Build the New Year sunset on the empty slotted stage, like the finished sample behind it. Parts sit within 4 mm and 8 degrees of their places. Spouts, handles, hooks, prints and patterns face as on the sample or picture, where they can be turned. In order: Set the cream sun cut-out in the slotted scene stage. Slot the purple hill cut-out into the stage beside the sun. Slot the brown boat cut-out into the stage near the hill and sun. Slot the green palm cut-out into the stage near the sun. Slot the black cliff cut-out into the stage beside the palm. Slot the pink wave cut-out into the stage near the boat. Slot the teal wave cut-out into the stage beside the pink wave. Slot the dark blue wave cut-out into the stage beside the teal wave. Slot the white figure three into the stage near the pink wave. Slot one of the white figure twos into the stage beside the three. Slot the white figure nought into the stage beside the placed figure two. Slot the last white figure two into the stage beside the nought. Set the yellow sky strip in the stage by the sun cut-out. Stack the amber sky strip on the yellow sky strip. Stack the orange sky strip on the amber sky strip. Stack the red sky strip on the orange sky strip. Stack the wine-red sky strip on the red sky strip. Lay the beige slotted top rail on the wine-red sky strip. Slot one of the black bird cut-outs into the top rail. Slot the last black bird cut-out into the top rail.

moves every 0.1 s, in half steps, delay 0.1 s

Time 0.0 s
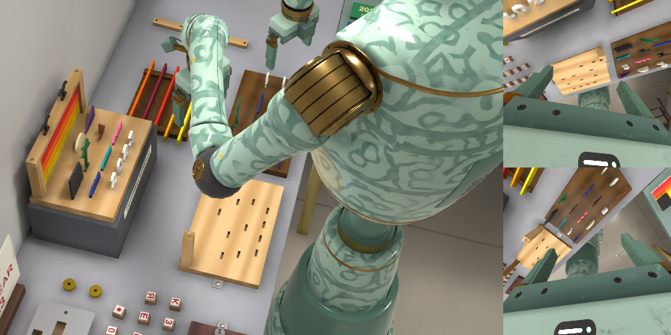C553 R552840592501600500572500569110e610752615 L502837542500600499572501570110e512797473

hold
B500501503
B498503513
B496505525
R499498496 B495507538
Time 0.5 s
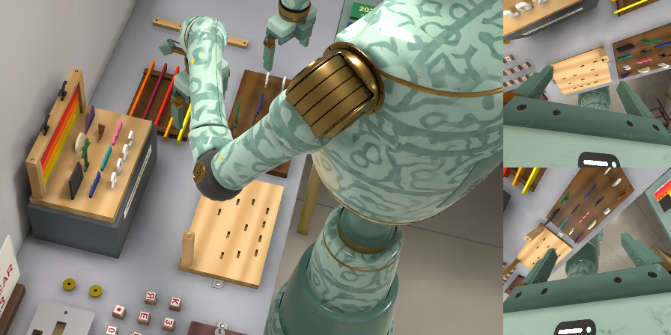C553 R549840590500600500570500571110e608752615 L501837539500600499570501571110e512797471

B493509548
B492511557
L501498498 B491513565
B490514571
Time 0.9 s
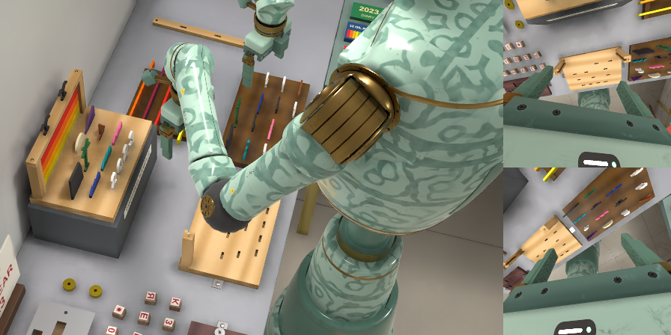C553 R535840576501600500559500581110e591752611 L495837519500600499558501581110e516797455

B489514575
B488515576
B489515575
B490514571
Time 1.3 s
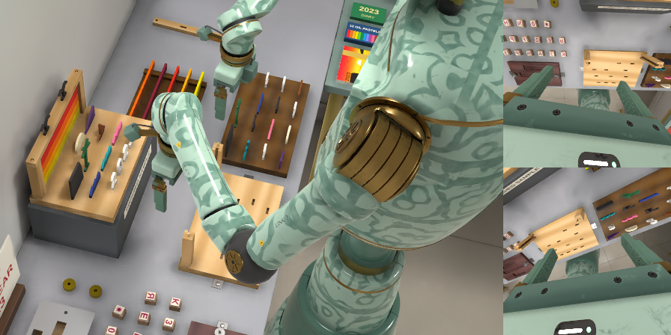C553 R518840552501600500539500592110e566752599 L492837487500600499538501592110e527797430

B490512565
B491511559
B493510550
B495508538
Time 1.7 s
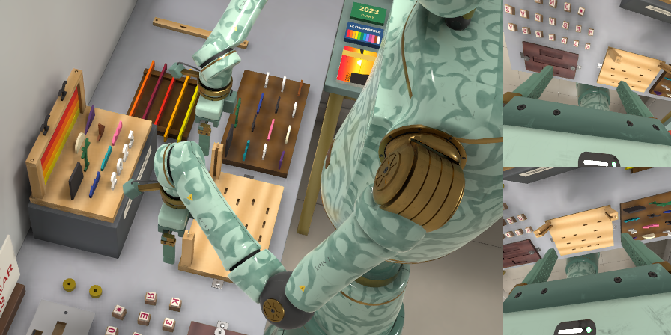C553 R508840530501600500520499598110e545752584 L495837461500600499520501598110e541797411

B496505526
B498503514
hold
hold
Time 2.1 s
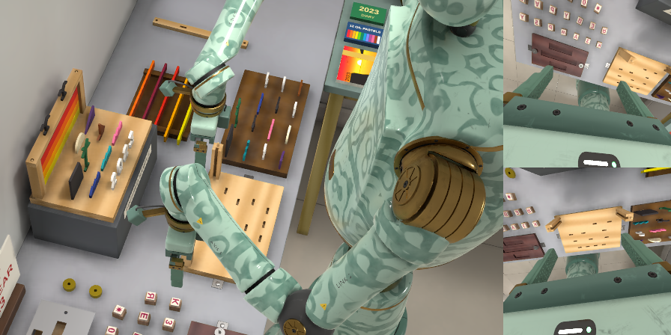C553 R506840521500600501513499599110e537752576 L498837451500600499513501599110e549797404

hold
hold
hold
hold
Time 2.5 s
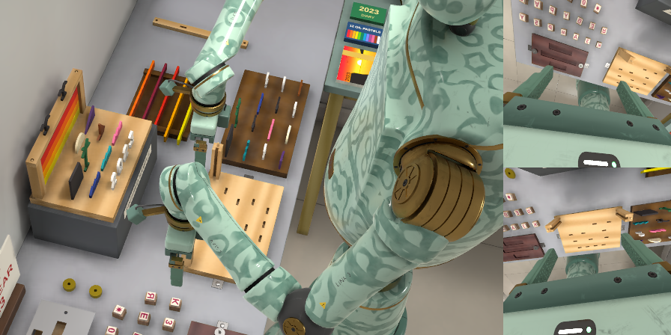C553 R506840522500600500514500599110e537752577 L497837452500600499513501599110e548797404

hold
L508482501509502499500
L516460502520502497500
L525438501532504493500
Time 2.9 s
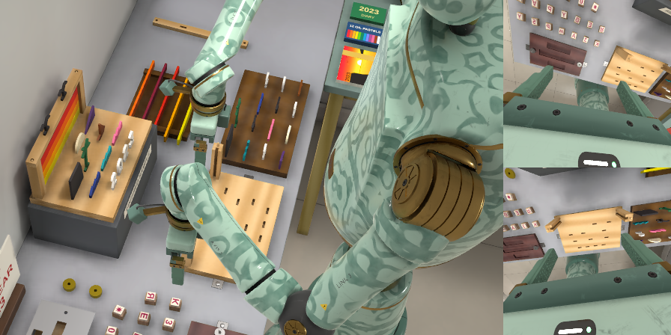C553 R506840522500600500514500599110e537752577 L499834452501600504514496599110e549797403

L532422499542506490500
L534414500546506491500e513490447
L533412501546506491500e516492455
L533412503546506489500e515492459
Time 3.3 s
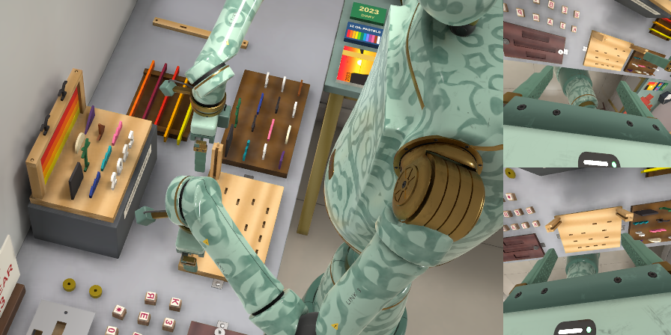C553 R506840522500600500514500599110e537752577 L505817452507594534516465592110e551795392

L535412502546506489500e516492461
L536412500546506489500e519492466
L534412500544506490500e518494473
L526426499537506492500e514498484
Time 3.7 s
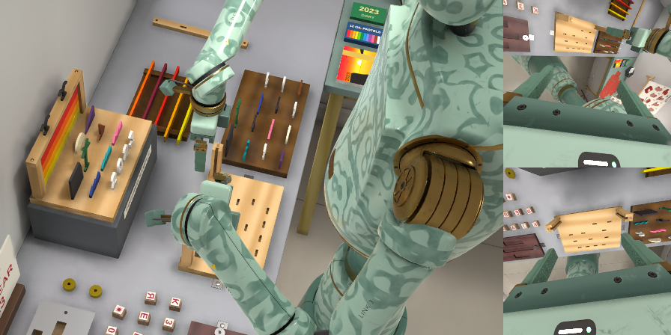C553 R506840522500600500514500599110e537752577 L512798453515576563516435574110e555794384

L519448500526504492500
L510472502514502497500
hold
hold
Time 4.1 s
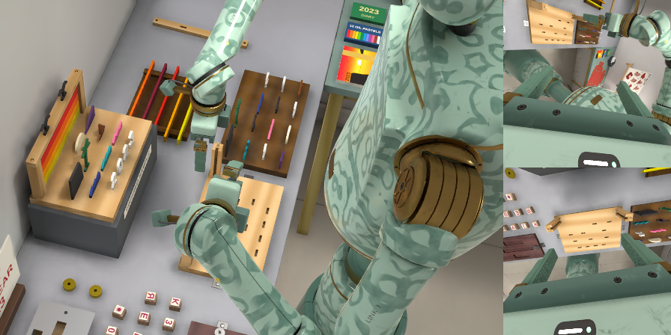C553 R506840522500600500514500599110e537752577 L516789453518565574516424563110e557793381

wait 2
R505500493496502499500
R509500482491508497500
R515500469485514495500e506510502
R521498454477520492500e507510505
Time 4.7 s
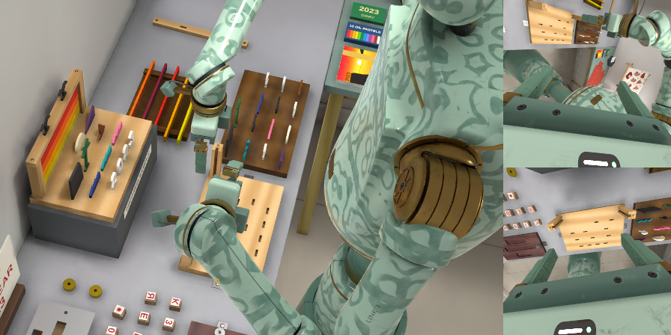C553 R507840520502600497516503599110e538753577 L516789453518564574516424563110e557793381

R525496443471526487500e511516506
R528490434466532483500e514522507
R527480425460538481500e518526509
R524470415455544477500e520528509
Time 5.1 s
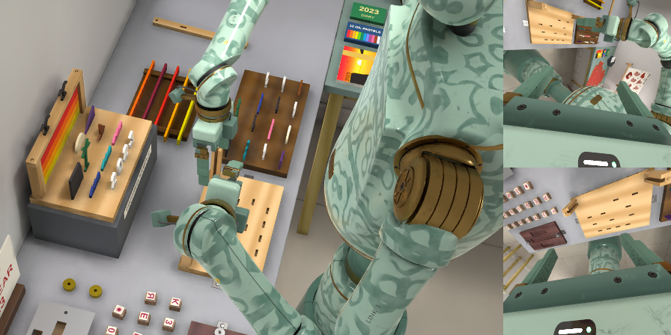C553 R512839508508597476536520591110e540756578 L516789453518564574516424563110e557793381

R520460409451552472500e524530511
R511446410446558466500e528532512
R498432416443564458500e531534513
R484420426439570452500e536536513
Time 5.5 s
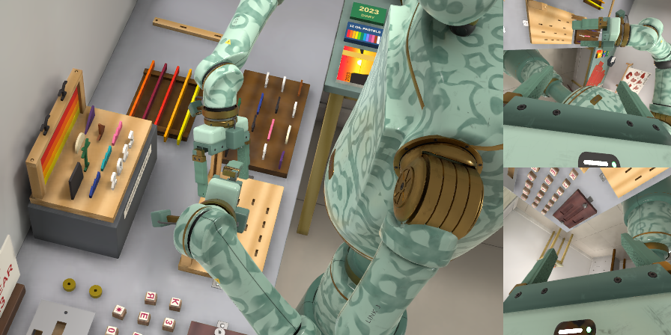C553 R516831489510580441571536560110e544762580 L516789453518564574516424563110e557793381

R468410442439576446500e541538515
R450404463437578439500e544538514
R432404488432580435500e548538515
R414412520430584430500e552538515
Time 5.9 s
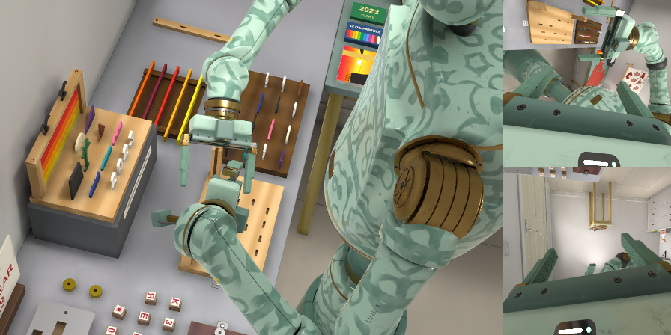C553 R509812476493544410599512498110e552769583 L516789453518565574516424563110e557793381

R404424553428586427500e558538515
R399438587427586427500e563538514
R399458621425588426500e568538512
R413484647426588429500e571534511
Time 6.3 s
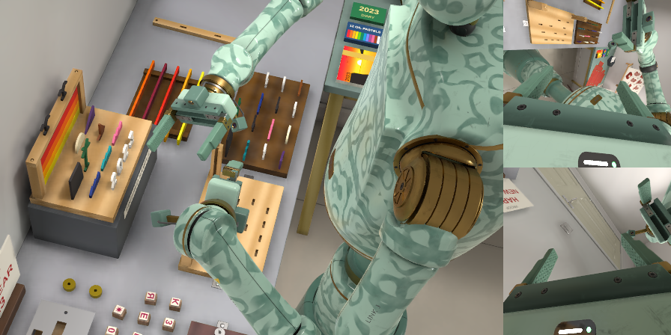C553 R489796486449512415569447451110e563776586 L516789453518564574516424563110e557793381

R431512675428588429500
R457532689430588434500
R487554695435588434500e580524508
R519572690440584436500e580518508
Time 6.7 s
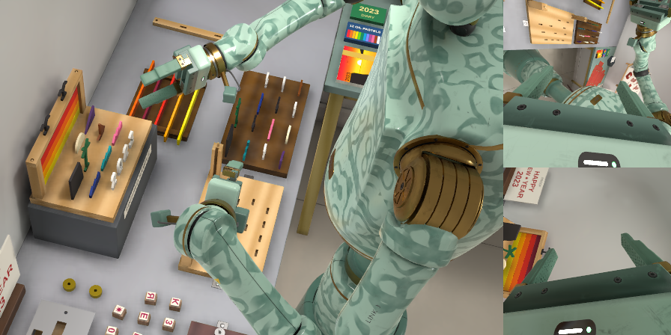C553 R473797521412516456498405470110e578781590 L516789453518564574516424562110e557793381

R551580678444578437500e578510509
R577580658450574439500e576502508
R599578638453570441500e571496509
R612566615458562445500e567492509
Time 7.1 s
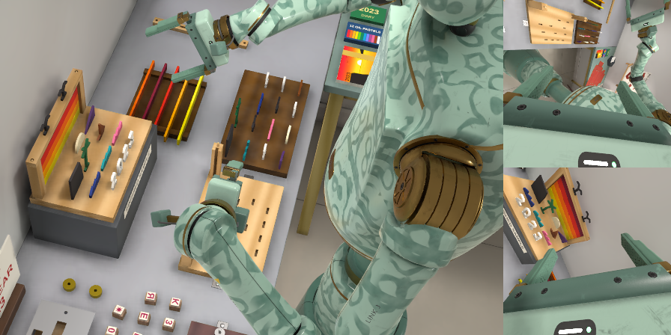C553 R482813559413550496451417526110e595783592 L516789453518564574516424562110e557793381

R622556597462556446500e562488510
R625542577468550448500e559482508
R625526560473544452500e552478508
R619514547478538456500e546478508
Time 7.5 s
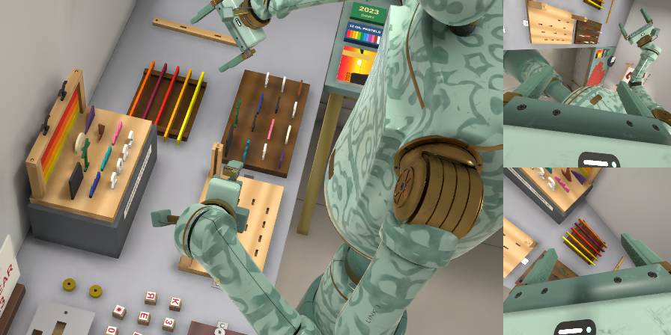C553 R508825581442581509444453568110e609780595 L516789453518564574516424562110e557793381

R610504536481532459500e541476510
R603494527484528462500e535474510
R594488521487522466500e531474509
R581484517489516471500e527476508
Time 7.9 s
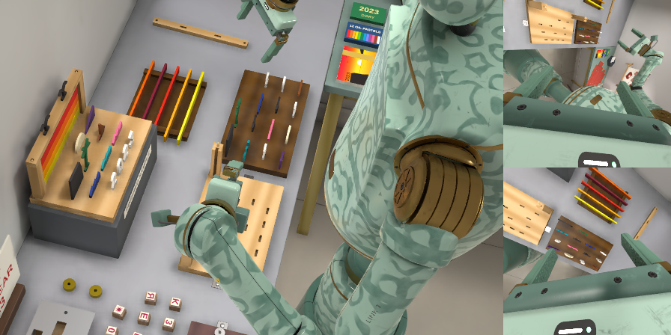C553 R532826589471595506454480587110e619774597 L516789453518564574516424562110e557793381

R570482512492514474500e520476509
R562480510494512476500e518476509
R550480508494508481500e514480507
R540484506497504484500e510482508
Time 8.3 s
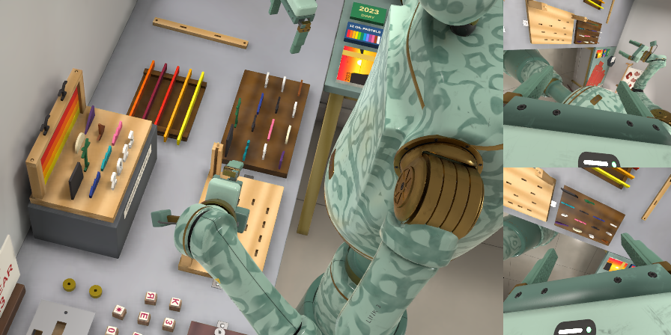C553 R547822592490599502461494592110e625770598 L516789453518564574516424562110e557793381

R530486505498504489500e506486506
R520490503499502491500e505490504
R513494500
R506498500499500497500
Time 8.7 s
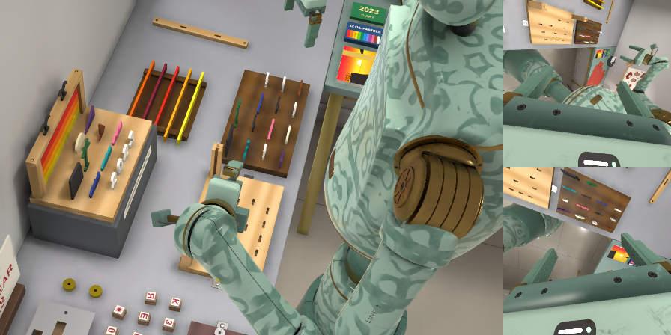C553 R554819593499600500464499593110e627767599 L516789453518565574516424563110e557793381

hold
hold
hold
L501502498e497498490
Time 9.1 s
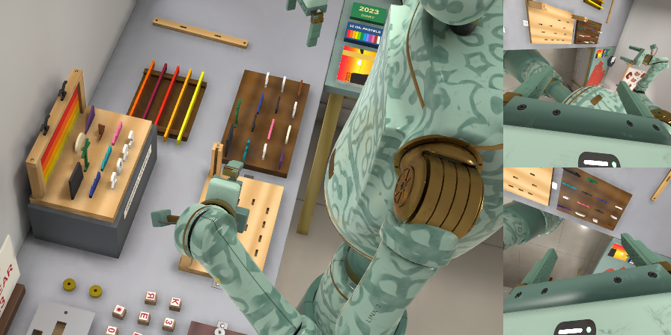C553 R555819593500600500464500593110e627766599 L516789453518565574516424563110e557793382

R500508500e499484515 L500508500e493486461
R500520500e497478525 L502520501e489478441
R500532500e496490522 L500532500e488484438
R501542498e496506518 L500540500e487492447
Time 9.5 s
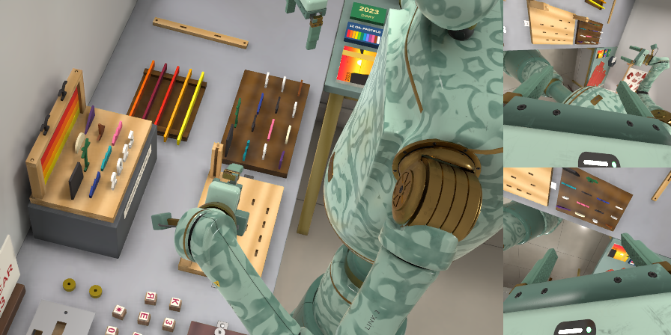C553 R555822593500600500464500593110e627764602 L516792453518565574516424563110e556791374

R500550500e495516513 L500550500e491498454
R499548502e495522509 L501548498e493504466
R500542500e497524508 L501542498e492510474
R500538500e498528506 L500538500e492516480
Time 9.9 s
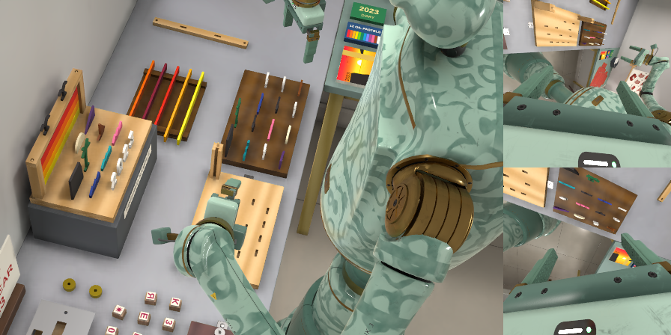C553 R555833593500600500464500593110e626767605 L516803453518565574516424563110e554790365

R500540500e499530504 L500540500501500498500e492518482
R500540500e499530504 L500540500e493518485
R500538500e499530504 L500538500e494520487
R500538500e499532504 L500538500e494520487
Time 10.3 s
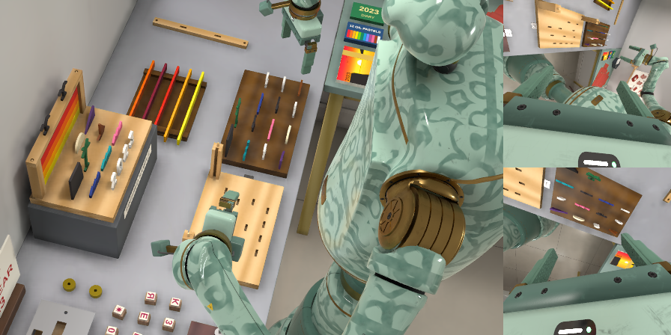C553 R555842593500600500464500593110e625773606 L516812453519564574515423563110e553794361

R502540501e499534502 L502540501e494522487
R502540501e499534502 L501540498e494522487
R500538500e499536502 L501538498e493524489
R501538498e497538501 L500538500e493524491
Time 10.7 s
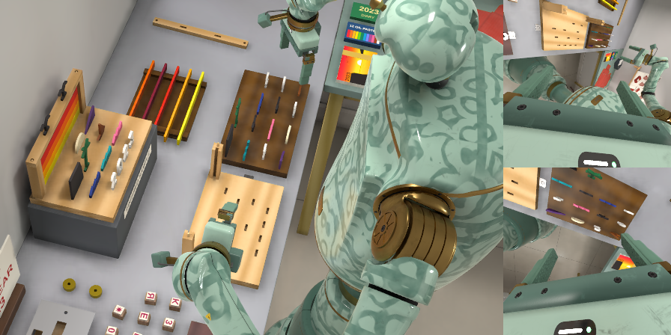C553 R555851593500600500464500593110e625780607 L516821453519564574515423563110e551799358

R501540498e497536501 L500542500e493524491
R500542500e497536501 L500542500e493522489
R500540500e497536501 L502538501e493522491
R500532500e500536500 L500532500e491518490
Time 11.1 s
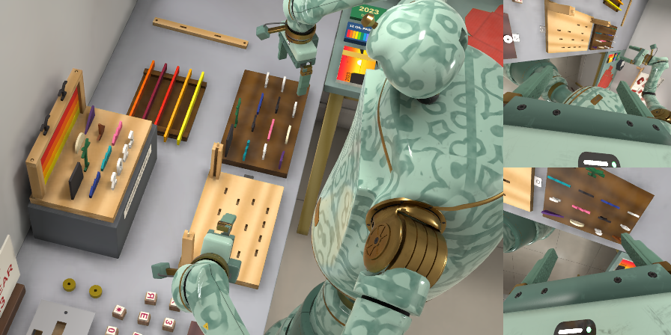C553 R555860593500600500464500593110e624788607 L516830453519564574515423562110e550804356

R500520500e503530499 L500522500e491512490
R502510501e502514501 L501508498e493500491
R502502501 Le498496495
hold
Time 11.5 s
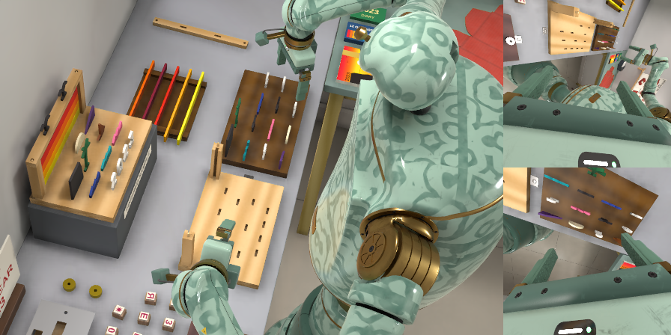C553 R555864593500600500464500593110e625794607 L516833453518564574515423562110e548806354

hold
hold
R501508496500492500460e502516494
R503520492500480500460e504530489
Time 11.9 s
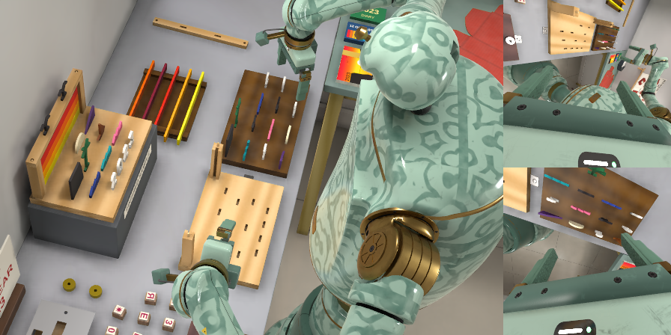C553 R555864593500600500463500593110e625794607 L516833453519564574515423562110e548806354

R505534487502460501460e502530488
R506546483502442501460
R510556478500430500460
R510562478500424500485
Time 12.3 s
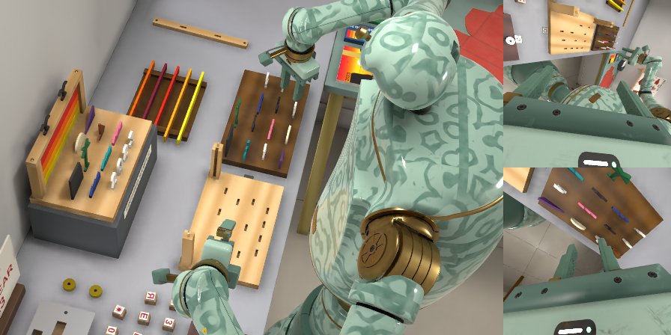C553 R556872590500600500434500575028e625800605 L516833453519564574515423562110e548806354

R508570477500426500500
R507574479500434500500e498542482
R507578486499452502500
R503578491499470502500
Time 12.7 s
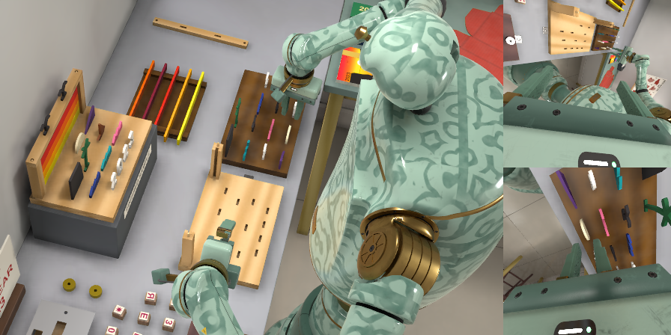C553 R558888586500600500405500532022e623806603 L516833453519564574515423563110e548806354

R501564496502484501500
R501548498
R500534500
R502526501
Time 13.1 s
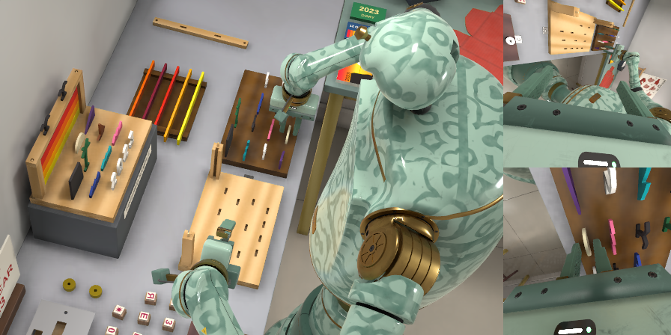C553 R558901585500600501402500522022e623815598 L516834453519564574515423563110e548806354

R502516501 L502500501
hold
hold
hold
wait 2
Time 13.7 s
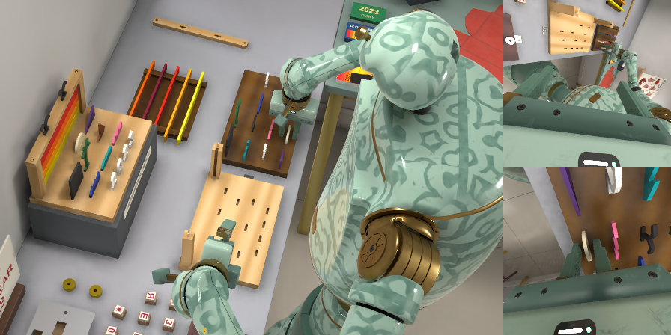C553 R558904585500600501403500522022e623818596 L516834453519564574515423562110e548806354

hold
R501498503
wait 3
R499500497498500499500
R498498495498498499478
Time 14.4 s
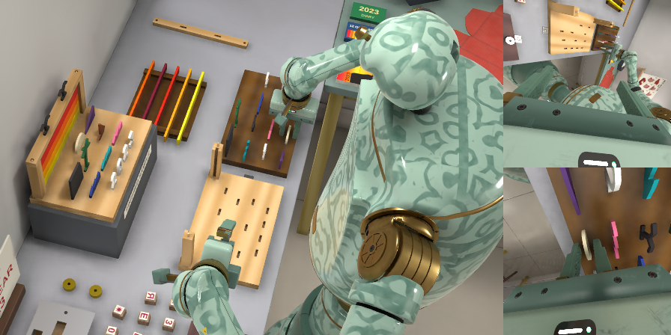C553 R558904586500600501403500522022e623817596 L516834453519564574515423562110e548806354

hold
hold
R500500500
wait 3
R500486500
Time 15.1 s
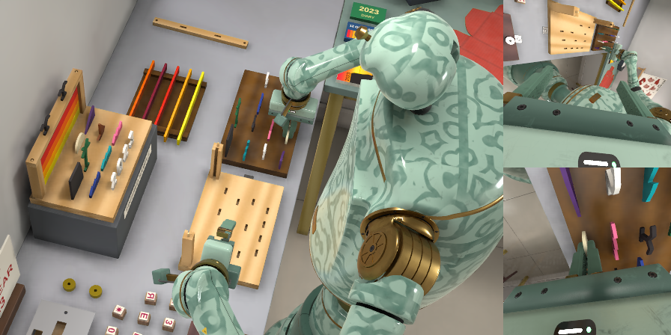C553 R558904585500600500402500522004e622818597 L516834453519564574515423562110e548806354

R498472499e505486508
R496454494e503478514
R489440483
R474440461
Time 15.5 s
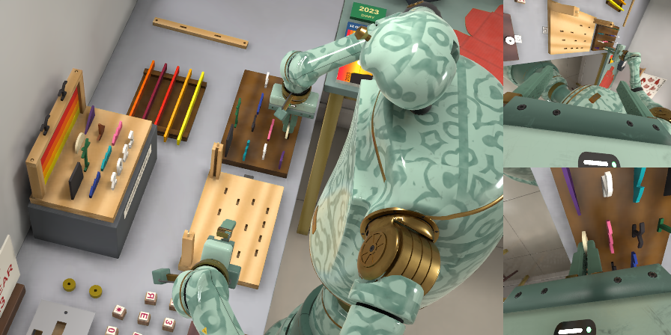C553 R557896584500600500402500522004e623815598 L516834453519564574515423562110e548806354

R456450439
R445466423e445548487
R438482414e438570467
R436492411e431576456
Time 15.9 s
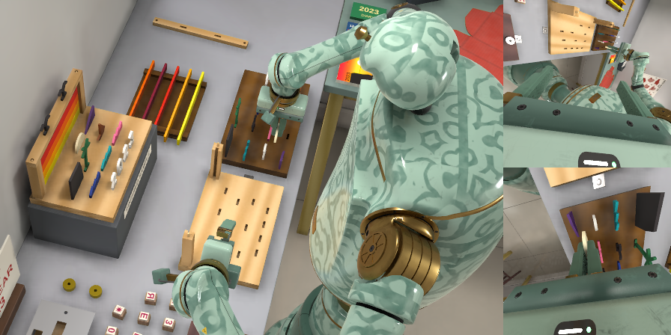C553 R548887570500600501402500522004e615818599 L516834453519564574515423563110e548806354

R436498411e427572448
R436504411e426566439
R435508410
R436514411
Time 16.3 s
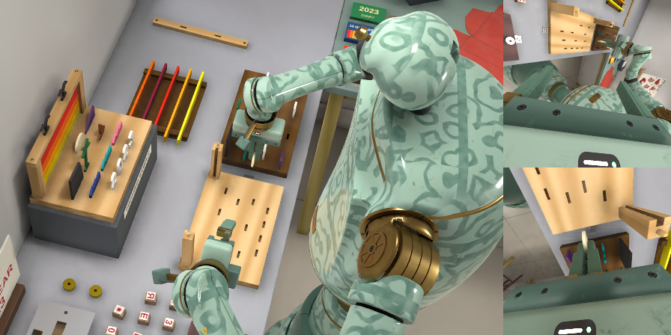C553 R534887550501600501402500522004e598833588 L516834453519564574515424563110e548806354

R438518414499502502500
R443524418
R448528426e449528429
R462530446e469518444
